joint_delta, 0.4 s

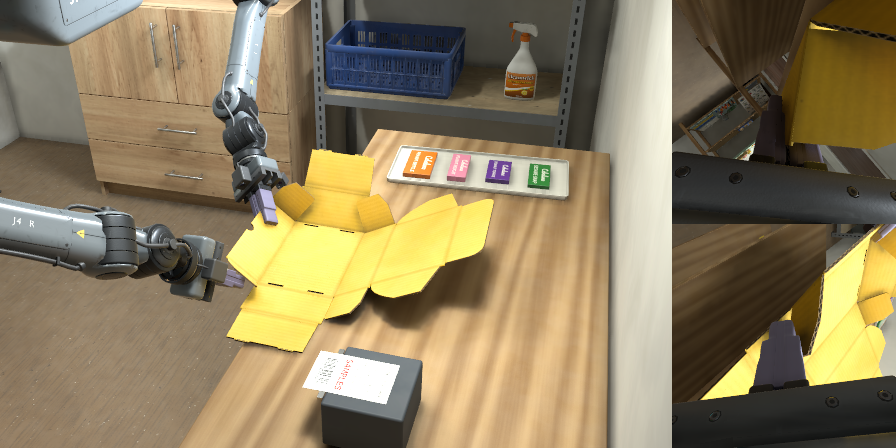R joints 18 58 -74 110 -13 -8 108, 319 -116 46, 27 69 -67, 0 70 72, 0. L joints 26 53 -105 104 30 0 -20, 297 92 37, 51 -74 -44, 66 1 75, 7. Torso joints 559. Base. Camera 806 -1051 784, -26 81 -52, 95 30 -2

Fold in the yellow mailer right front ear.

R557423509487391464556500 L503501499503492499502493 B500500500
